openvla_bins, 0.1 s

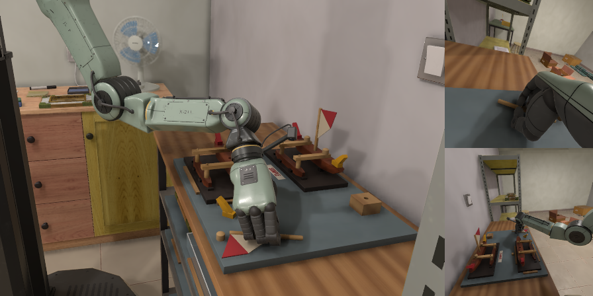R 104 182 749, 29 92 28, -16 33 -93, 0, tips 23 43 128, 25 65 130, 8 52 88, -13 49 78. Camera 1293, 3 -93 -36

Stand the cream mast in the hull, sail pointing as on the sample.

128 121 127 129 126 129 1 128 128 128 128 129 128 128 128 127 128 128 127
